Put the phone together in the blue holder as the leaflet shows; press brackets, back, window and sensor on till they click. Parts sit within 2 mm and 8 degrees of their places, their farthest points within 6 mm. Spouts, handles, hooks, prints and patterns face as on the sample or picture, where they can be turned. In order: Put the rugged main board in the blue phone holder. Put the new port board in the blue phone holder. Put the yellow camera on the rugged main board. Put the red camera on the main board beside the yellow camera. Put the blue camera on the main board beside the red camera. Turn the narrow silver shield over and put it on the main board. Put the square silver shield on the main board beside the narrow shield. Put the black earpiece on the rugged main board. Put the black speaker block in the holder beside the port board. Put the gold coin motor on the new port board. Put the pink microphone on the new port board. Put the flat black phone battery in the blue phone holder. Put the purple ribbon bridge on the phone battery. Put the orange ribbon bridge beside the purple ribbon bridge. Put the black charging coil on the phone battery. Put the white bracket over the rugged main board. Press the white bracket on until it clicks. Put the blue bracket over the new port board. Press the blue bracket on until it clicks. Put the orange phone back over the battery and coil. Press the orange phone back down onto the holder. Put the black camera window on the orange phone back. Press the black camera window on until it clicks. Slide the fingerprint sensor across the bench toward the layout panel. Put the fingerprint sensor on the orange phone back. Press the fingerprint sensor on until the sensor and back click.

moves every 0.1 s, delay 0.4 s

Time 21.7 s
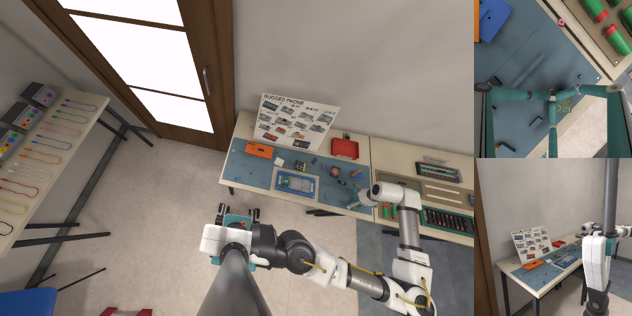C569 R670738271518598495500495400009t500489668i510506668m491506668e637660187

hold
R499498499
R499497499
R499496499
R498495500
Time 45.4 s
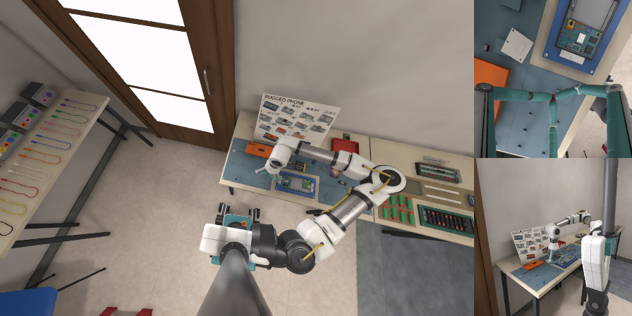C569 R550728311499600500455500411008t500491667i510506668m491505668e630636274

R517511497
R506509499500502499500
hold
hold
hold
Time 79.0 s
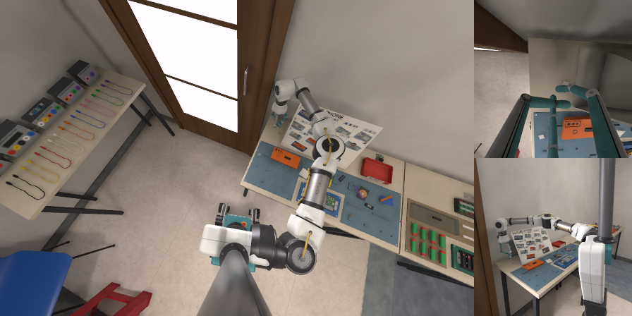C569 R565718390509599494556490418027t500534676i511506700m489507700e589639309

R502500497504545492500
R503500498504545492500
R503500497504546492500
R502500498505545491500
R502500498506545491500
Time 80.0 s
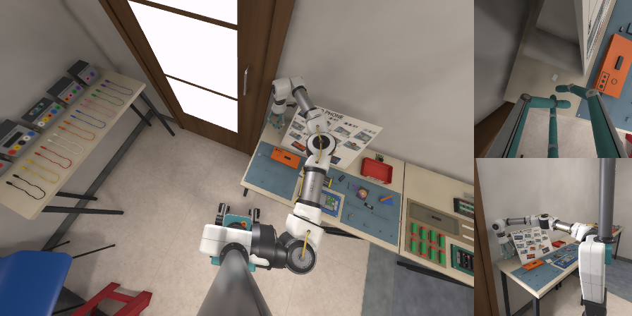C569 R568719389517598487437501422027t500534676i511506700m489507700e582639312

R502500497508544489500
R502500497509544489500
R502500497509544489500
R502500498509543489500
R502500498509541489500
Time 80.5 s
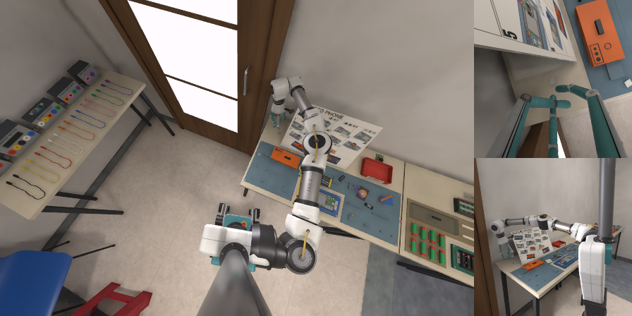C569 R570719388522596484405517474027t500534676i511506700m489507700e579639313

R502501497507535490500
R502503497506528492500
R503507496504518495500
R503511496
R503509496
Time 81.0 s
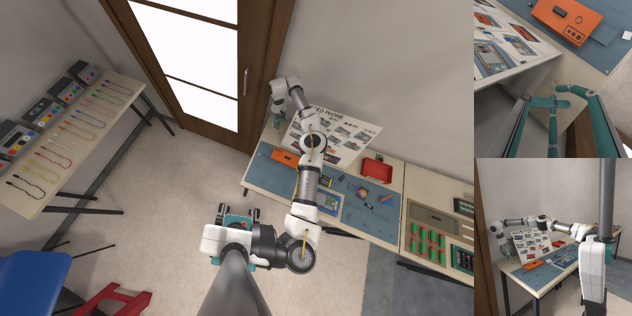C569 R572720387526595481411531534027t500534676i511506700m489507700e576640314

hold
hold
hold
hold
hold
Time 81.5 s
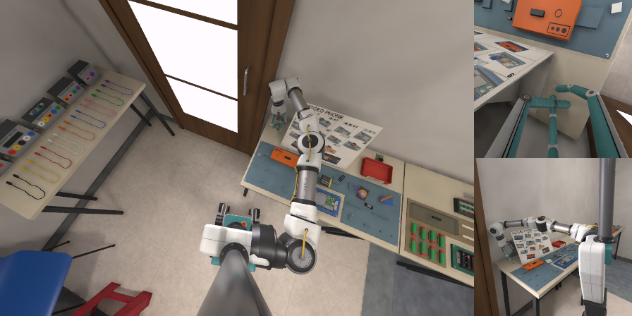C569 R573723386527594479425534557027t500534676i511506700m489507700e575642315

hold
R500502498
R501506497
R502510496
R503512495
R503513495
R503513495
R503512496
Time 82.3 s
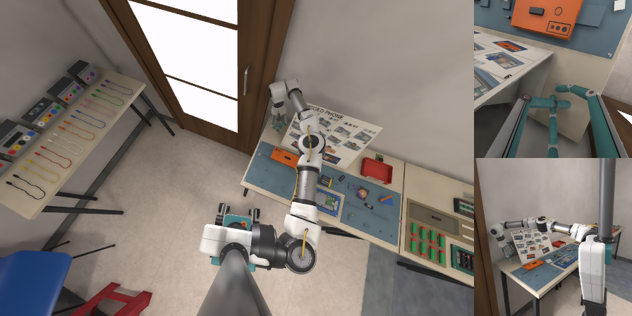C569 R574725386527594479425534557027t500534676i511506700m489507700e576643315

R502510496
R501506497
R500503498
hold
hold
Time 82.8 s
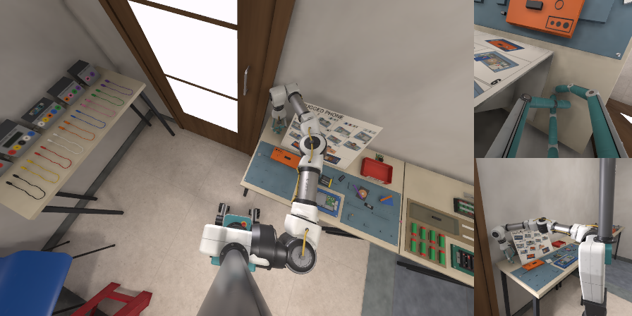C569 R575730385527594479425534557027t500534676i511506700m489507700e578645314

hold
Ri495498498m504497498
hold
Ri495497498m505497498
Ri496497498m505498498
Ri495498498m506499498
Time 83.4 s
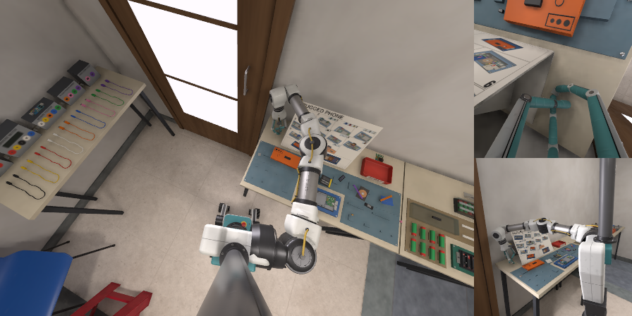C569 R576732384527594479425534557027t500534676i511506700m489507700e579646314

Rm506500498
Ri494500498
Ri496500499m505500499
hold
hold
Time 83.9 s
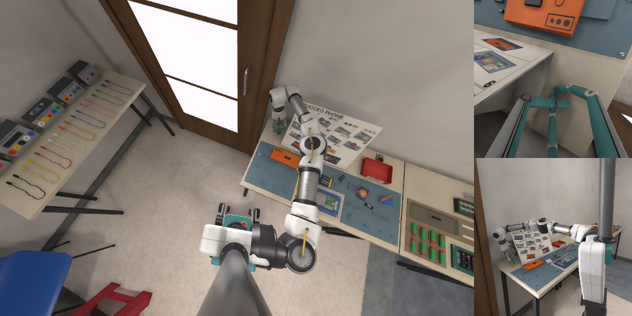C569 R576732384527594479425534557022t500534676i509503698m491504698e579646314

R499497499
R498496499
R497492500
R496489500500499500500
R496486500499497501500
R495485499498494501500
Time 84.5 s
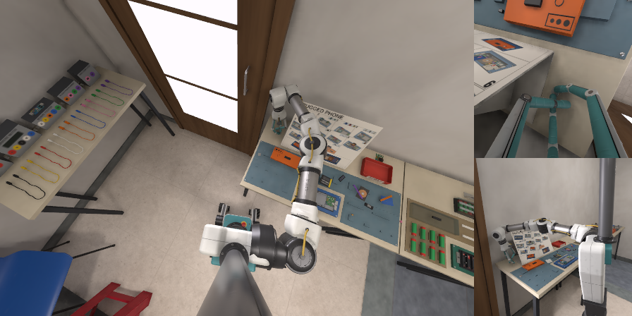C569 R576732384527594479425534557023t500534676i509503698m491505698e579646314

R495485497495485503500
R495486495493475505500
R496486493490466507500e503491498
R496486491489461509500e507491497
R495488489488458509500e507490497
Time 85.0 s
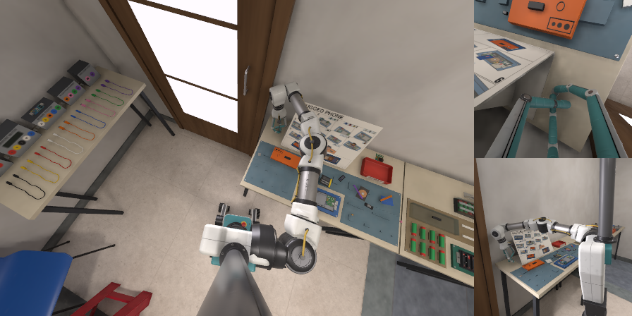C569 R575728385527594479424534555023t500534676i509503698m491505698e578644314

R494490487487457510500
R494493486487457510500
R493496485487457510500
R493498484487457509500
R493498483488456509500
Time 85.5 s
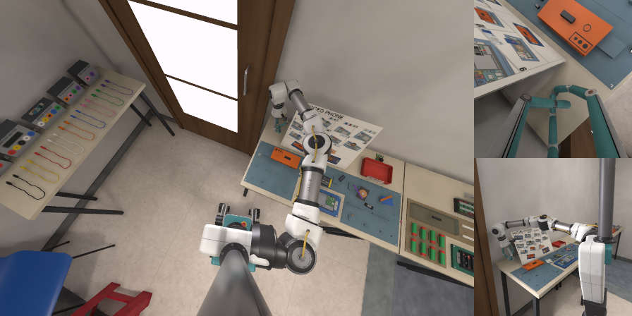C569 R573723383527594480405530512023t500534676i509503698m491505698e580640313

R492498483488456509500
R492498483487456510500
R492499483487457510500
R492499483487457510500
R493499483487457509500
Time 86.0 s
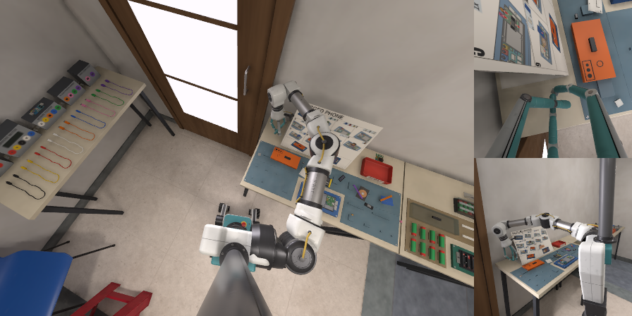C569 R571722377527594479414514452023t500534676i509503698m491505698e585637311

R493498483487456509500
R492498484487456510500
R492498484487457510500
R493499483487457510500
R492499483488457509500e507497496
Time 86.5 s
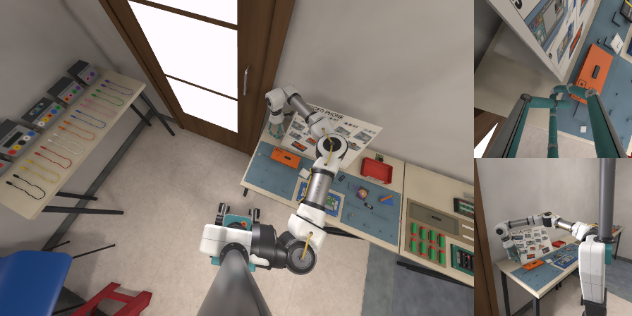C569 R568722371527594479457493410023t500534676i509503698m491505698e590636308

R493499483488456510500e508498496
R492498484488456510500
R492499483487456510500
R492499484487457509500
R492499483487457509500
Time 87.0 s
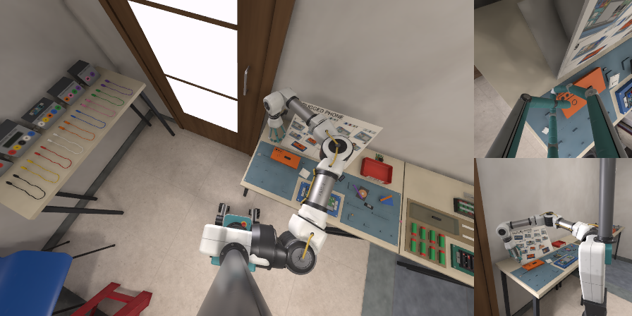C569 R565722365527594479517474405023t500534676i509503698m491505698e594635306

R493499483487457509500
R493499483487456510500
R493499483487456510500
R492499484487456510500
R492499484487457510500
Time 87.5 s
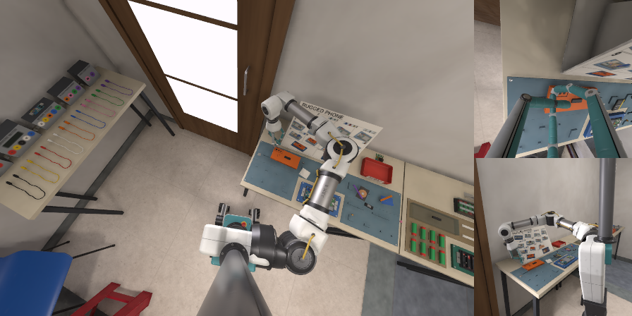C569 R563722358527594479571466438023t500534676i509503698m491505698e597635305

R492499484487457509500
R492498484487457509500e504499497
R492498483488456510500
R492498483488456510500
R493499483487456510500
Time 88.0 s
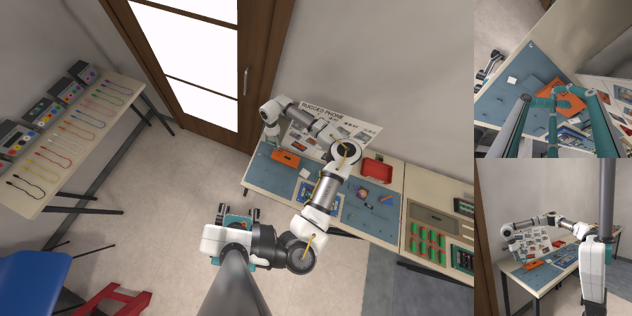C569 R560722352527594479596472496023t500534676i509503698m491505698e600636303

R493499484487457509500
R492499484487457509500
R492499484487457509500
R492499483487456510500
R493499483487456510500
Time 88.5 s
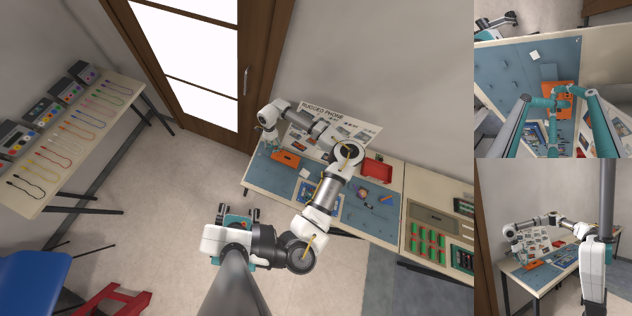C569 R557722346527594479582489556023t500534676i509503698m491505698e602636302

R493499483487456510500e505502497
R493499484487457509500e503500498
R492501485487457509500
R493503486487457509500
R494506487487456510500
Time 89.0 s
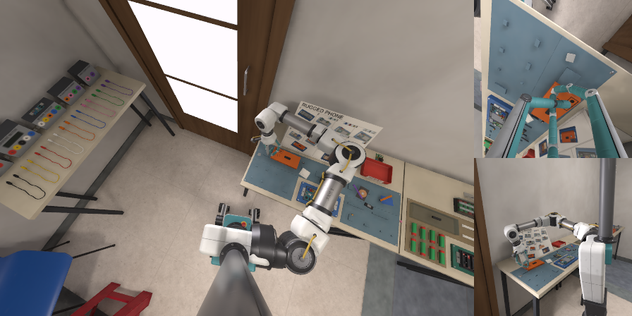C569 R554722340527594479535511593023t500534676i509503698m491505698e604638301

R495507488488457510500
R495507491489463508500
R496507493491471506500
R496506495493476505500e501514501
R497505496495482504500e507534498
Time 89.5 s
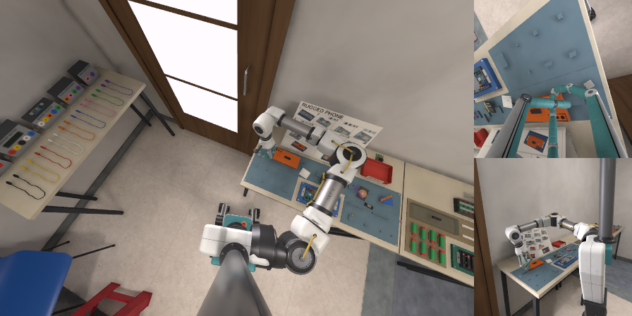C569 R552723334528594479474528592023t500534676i509503698m491505698e605638300

R499503497e506535498
R500501497499495501500e505526498
hold
hold
hold
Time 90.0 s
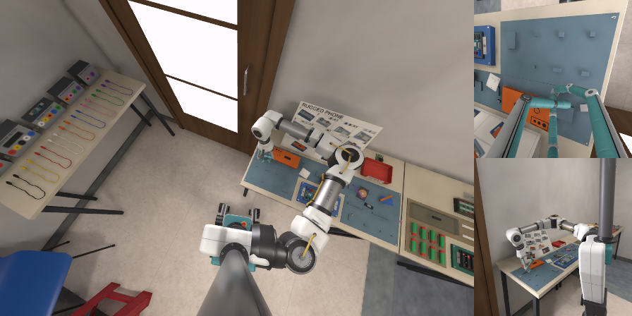C569 R551726331527594479436534569023t500534676i509503698m491505698e606644300

hold
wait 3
Ri502501500m498501500
hold
hold
Ri501501500m498501500
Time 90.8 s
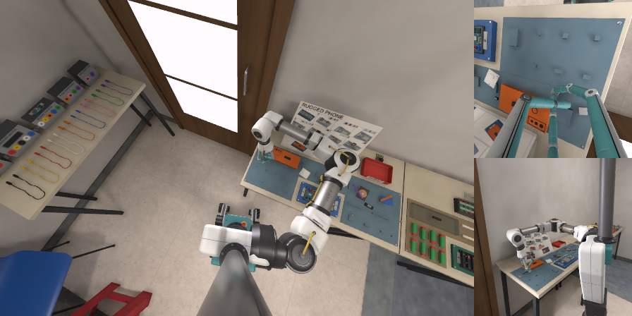C569 R551726331527594479433534566023t500534676i509503698m491505698e607650300

Ri500502501m499501501
hold
hold
hold
hold
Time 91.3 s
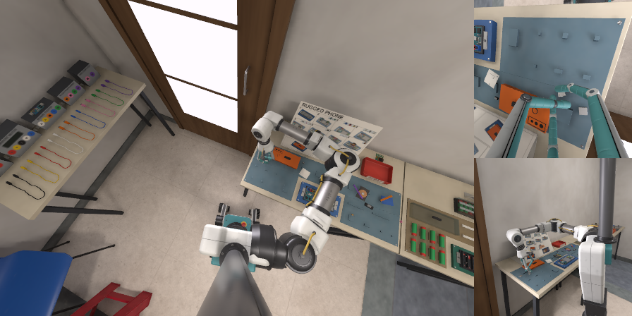C569 R551726331527594479433534566026t500534676i511505699m489506699e607650300

R498496500
R497493501
R496491501
R496491501
hold
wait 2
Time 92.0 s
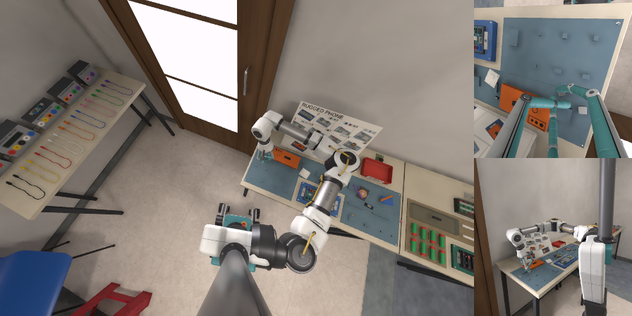C569 R551725331527594479433534566027t500534676i511506699m489507699e606650300

hold
R499498499501504500500t500476511i518511496m482510496e502496498
R500497499502509500500t500442509i518511478m482510478e503490497
R500496500504519500500t500443487i511506469m489506469
R501496500506527500500t500468481i501500477m500500477
R501496500507535500500t500496487i494496490m506497490
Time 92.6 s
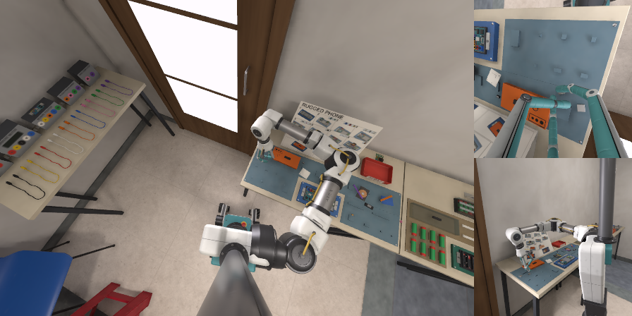C569 R550724331527594479433534566027t500534676i511506699m489507699e606649300

R501495499509539500500t500508498i492495498m508496498
R501495499509541500500t500510500i495497500m505497500e516499487
R501494498509541500500t500505500i495498500m504497500
R500494498509542500500t500502498i496498498m504498498
R500494498509542500500t500508495i489493494m511494494
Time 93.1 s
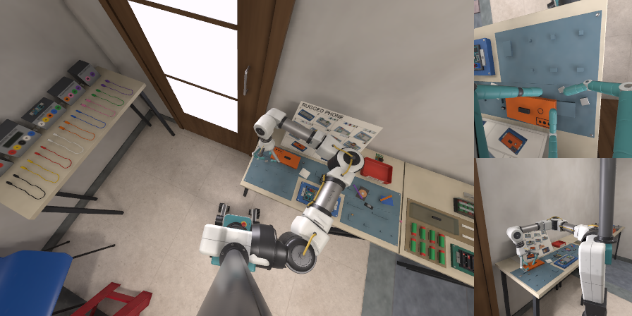C569 R550723332522595478453530583041t500473668i523513668m477513668e608647299

R500494498509542500500t500502499i498499499m502499499
R500495498509542500500t500506498i494497498m506497498
R501495498509542500500t500496503i505503503m495503503
R500495498510542500500m496502503
R500494497510542500500i505503503e515496483
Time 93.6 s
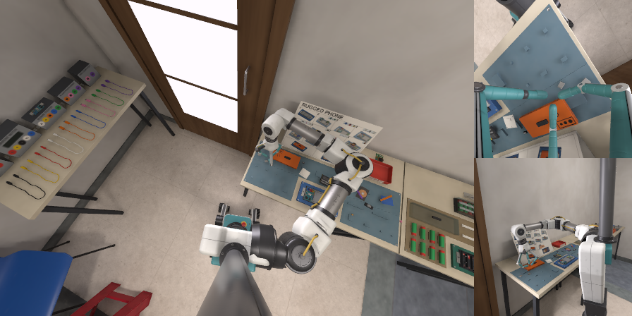C569 R550721332510598481507518598017t500484665i512507665m488507665e615646293

R499494497509542500500
R499495497509542500500
R499496497509541500500
R499496498508537500500
R500497498507531500500
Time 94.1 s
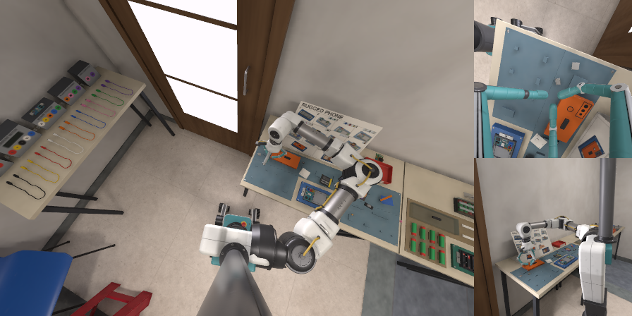C569 R550720332502600491560506579021t500483667i514508667m486508667e621646287

R499504498505521500500
R499512499503512500500
R499519498
R499523499
R499522499
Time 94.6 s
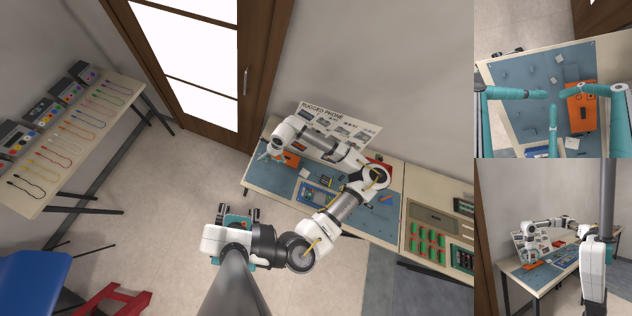C569 R550719332500600503593499537021t500483667i515509668m486508668e624645283

R499518499
R499512499
hold
hold
hold
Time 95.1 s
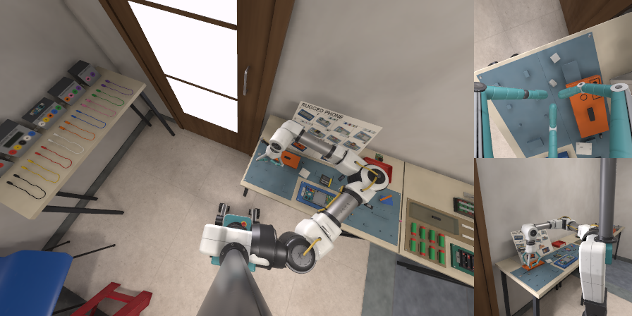C569 R550726332501600505596498527021t500483667i515509668m486508668e625648283

hold
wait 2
R499491499
R499485499500502500500
R499484499500509500500
R498489500500519501500
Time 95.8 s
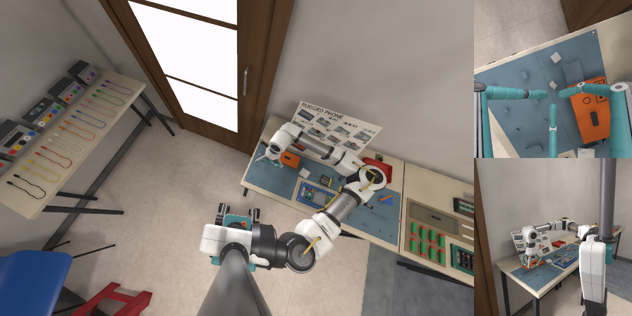C569 R550729332501600505596498528021t500483667i515509668m486508668e625649283

R498495500499530501500
R498499501499538502500
R498501501499543502500
R498502501499544502500
R497502502500545502500
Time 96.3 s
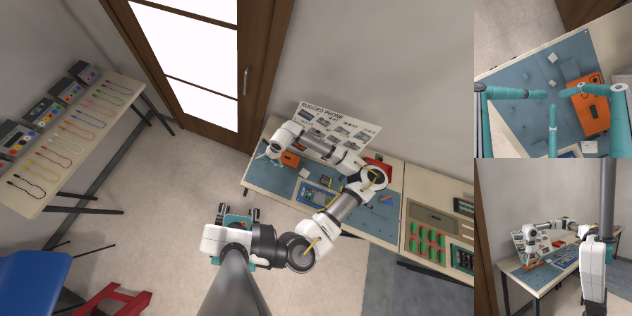C569 R550725332501600505599499516021t500483667i515509668m486508668e625648283

R497502502500545501500
R497501502500546501500e500500501
R498501501499546501500
R498501501499546502500
R498502502499545501500
